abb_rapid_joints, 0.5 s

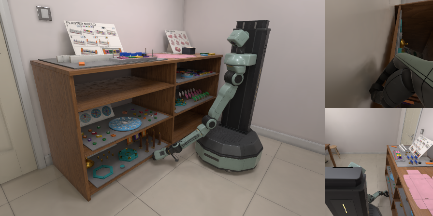R joints 30 20 39 -80 -28 35, 529 -416 22, -24 -72 -65, 95 -32 0, 3, tips 19 37 148, 22 66 150, 8 53 80, -14 49 72. Torso joints 51. Base. Camera 1541 607 1045, -68 -64 -35, -69 72 2
MoveAbsJ [30.4,19.7,39.1,-80.3,-28.1,35.3], vmax, fine, tool0;
g_MoveTo 3.0;
Set_thumb [18.9,37.3,148.4];
Set_index [21.9,66.2,150.0];
Set_middle [7.9,52.7,79.9];
Set_ring [-13.6,49.2,71.7];
Set_torso [51.3];
Set_base [0.0,0.0,0.0];

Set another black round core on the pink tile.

MoveAbsJ [25.7,19.7,42.3,-74.2,-32.9,31.0], vmax, fine, tool0;
g_MoveTo 0.0;
Set_thumb [20.7,51.6,144.5];
Set_index [24.0,52.7,144.9];
Set_middle [7.9,53.9,76.1];
Set_ring [-13.6,51.0,67.4];
